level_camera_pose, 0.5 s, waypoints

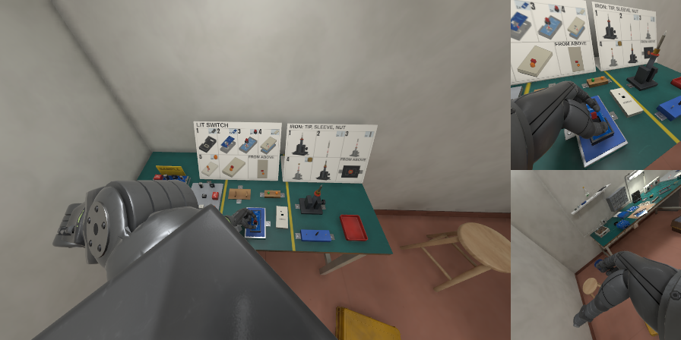R 535 84 -35, 53 37 76, 73 25 -64, 81, tips 13 -10 103, 18 89 104, 3 90 105, -11 90 102, -24 88 86. L -4 673 271, 67 73 -11, -12 -4 -99, 12, tips 13 -22 104, 13 -57 106, 5 -37 63, -8 -33 55, -18 -32 50. Base. Head 45 51. Camera 748, 0 78 63, 100 0 0
R634521241553537576573525436081t500500500i500500500m500500500r500500500l500500500 L499668318567573489488496401012t500500500i500500500m500500500r500500500l500500500 B500500500 E500500

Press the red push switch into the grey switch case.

R634521242 L499668323548573451431498428012m500500499
